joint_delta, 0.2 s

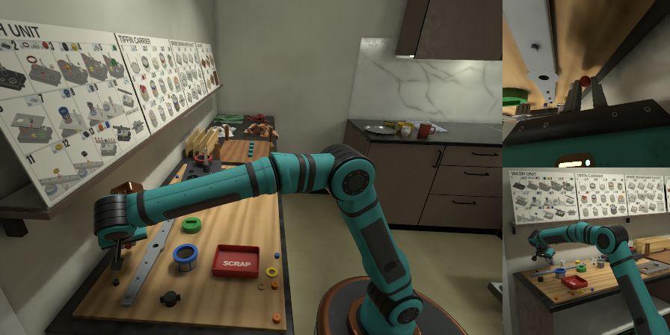R joints -12 25 77 -37 71 85, 941 60 54, 27 -53 -81, 89 46 0, 19. Camera 574 647 579, 1 -91 -42, -100 -2 2

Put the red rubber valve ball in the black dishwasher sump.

R520471532494488491493
